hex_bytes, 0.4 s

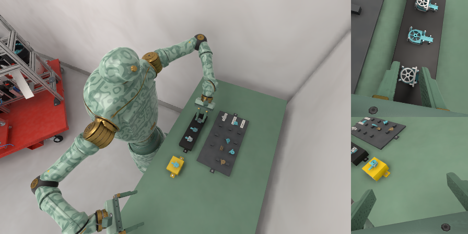R -221 745 32, 78 55 30, 33 5 -94, 110. L 79 859 512, -28 81 -52, -88 0 47, 31. Base. Camera 916, -7 85 53, 100 8 0

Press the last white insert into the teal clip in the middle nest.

80080080080080080000075A5D15EFA0184655CAEC800800800
